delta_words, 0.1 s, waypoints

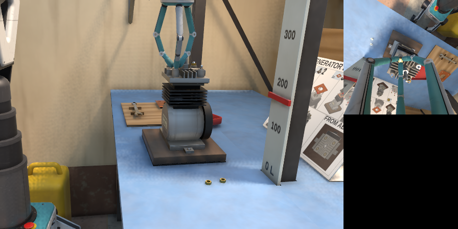R 15 108 825, 3 100 6, -14 -6 99, 9, tips 0 -11 198, 9 5 199, -10 6 199. Camera 1121, 1 29 96, 100 -5 0

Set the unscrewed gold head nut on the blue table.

R right 0 tipnear 1 ccw 23 tipright 1 close 9t500507498i491495496m511493496
